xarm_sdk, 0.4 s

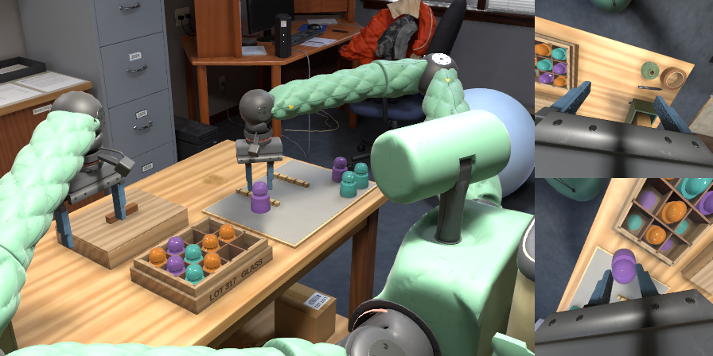R 632 -253 185, 0 -1 -100, 73 68 -1, 40. L 610 277 326, 0 0 -100, 0 100 0, 110. Base. Camera -214 875 883, 53 -73 -43, -81 -58 -2
right.set_servo_cartesian([632.5, -252.8, 184.5, -179.6, 0.3, 132.9])
right.set_gripper_position(308)
left.set_servo_cartesian([610.3, 276.8, 325.6, 179.9, -0.2, -180.0])
left.set_gripper_position(850)
base.move(0.0, 0.0, 0.0)

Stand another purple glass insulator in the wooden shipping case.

right.set_servo_cartesian([626.8, -147.1, 181.7, -179.8, 0.1, 132.9])
right.set_gripper_position(232)
left.set_servo_cartesian([610.4, 277.7, 325.4, 179.9, -0.1, -180.0])
